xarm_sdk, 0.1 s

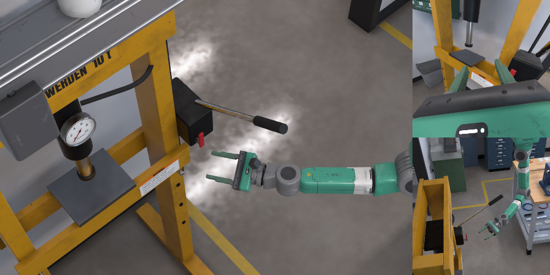R 390 436 1103, 82 56 -6, 54 -74 40, 59. Base. Camera -431 1053 2827, 44 -32 -84, -64 -77 -4
arm.set_servo_cartesian([390.1, 435.6, 1102.8, 98.5, -66.2, 116.6])
arm.set_gripper_position(455)
base.move(0.0, 0.0, 0.0)

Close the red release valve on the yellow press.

arm.set_servo_cartesian([395.0, 433.6, 1091.1, 111.5, -76.2, 99.2])
base.move(0.0, 0.2, 0.0)
